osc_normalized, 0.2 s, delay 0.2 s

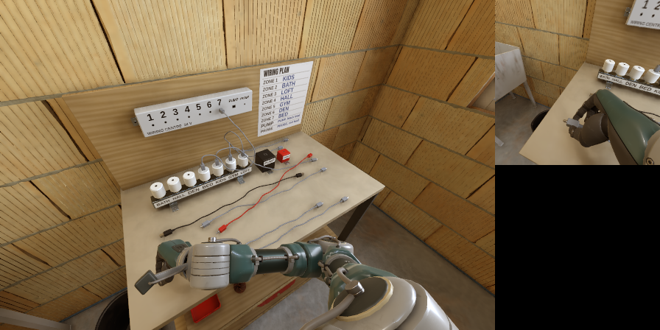R 391 40 77, 4 50 -86, 100 -1 4, 2, tips 15 34 124, 16 58 126, 6 44 71, -9 40 62, -21 39 57. Base. Head -33 41. Camera 123 -49 600, 64 -41 -65, -54 -84 0

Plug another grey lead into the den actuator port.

[0.108, -0.078, 0.056, -0.134, -0.122, 0.134, 1.00, 0.000, 0.000, 0.000, 0.000, 0.008, 0.003, 0.000, 0.001, -0.016, 0.000, 0.006, -0.004, -0.001, -0.001, -0.007, 0.000, 0.000, 0.000, 0.000, 0.000]
